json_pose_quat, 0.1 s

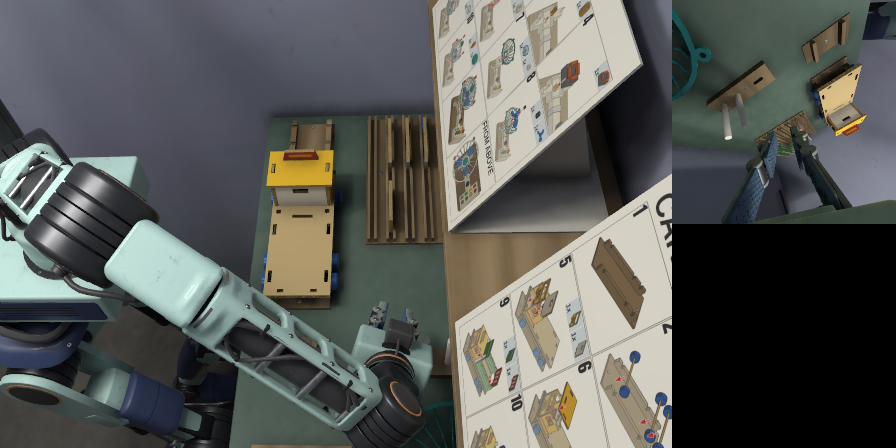R 521 -113 137, 5 75 -66, -95 24 20, 24. Base. Camera 515 -562 1024, -8 57 -82, 100 3 -7
{"arm": {"position": [0.521, -0.113, 0.137], "rotation": [0.261, -0.526, 0.743, 0.322], "gripper": 0.024}, "base": [0.000, 0.000, 0.000]}

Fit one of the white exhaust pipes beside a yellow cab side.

{"arm": {"position": [0.550, -0.154, 0.121], "rotation": [0.323, -0.574, 0.672, 0.338]}}
